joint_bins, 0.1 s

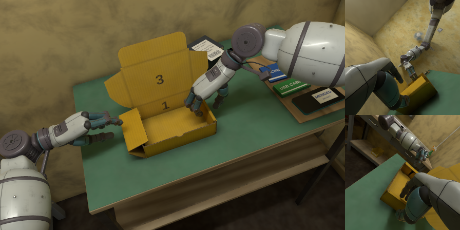R joints 83 33 -73 86 94 -61 -56, 734 -9 66, 13 2 -99, -13 99 0, 38, tips 22 29 153, 30 87 155, 6 87 155. L joints 42 35 -6 74 124 -83 -92, 708 292 97, 24 -77 -60, -1 61 -79, 25, tips 22 -27 153, 22 -90 155, 9 -54 92. Torso joints 509. Base. Camera 197 147 710, 64 -5 -77, -20 -97 -10

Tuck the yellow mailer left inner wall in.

127 128 128 127 128 128 127 81 128 128 128 128 128 128 128 128 128 128 128 128 128 128 128 128 55 128 128 128 128 128 128 128 128 128 128 128 128 128
